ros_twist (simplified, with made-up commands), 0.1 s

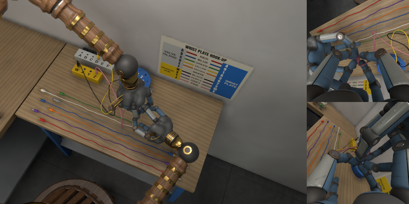R 595 -80 191, 13 98 -17, 99 -13 0, 7, tips 0 -13 162, 115 0 177, 0 14 163, -116 0 177. L 596 -77 216, -1 -17 -98, -61 78 -13, 18, tips 0 20 177, 18 0 176, 0 -18 176, -18 0 176. Base. Camera 214 -379 1243, 39 23 -89, 59 -81 5

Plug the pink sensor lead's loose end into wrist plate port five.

right_twist: {linear: {x: 0.000, y: 0.000, z: 0.000}, angular: {x: 0.00, y: 0.00, z: 0.00}}
right_gripper: {position: 0.000}
right_thumb: {thumb_x: 0.000, thumb_y: 0.000, thumb_z: 0.000}
right_index: {index_x: 0.000, index_y: 0.000, index_z: 0.000}
right_middle: {middle_x: 0.000, middle_y: 0.000, middle_z: 0.000}
right_ring: {ring_x: 0.000, ring_y: 0.000, ring_z: 0.000}
left_twist: {linear: {x: 0.000, y: 0.000, z: 0.000}, angular: {x: 0.00, y: 0.00, z: 0.00}}
left_gripper: {position: 0.019}
left_thumb: {thumb_x: 0.000, thumb_y: 0.000, thumb_z: 0.000}
left_index: {index_x: -0.010, index_y: 0.000, index_z: 0.001}
left_middle: {middle_x: 0.000, middle_y: 0.010, middle_z: 0.001}
left_ring: {ring_x: 0.012, ring_y: 0.000, ring_z: 0.001}
cmd_vel: {linear: {x: 0.000, y: 0.000}, angular: {z: 0.00}}
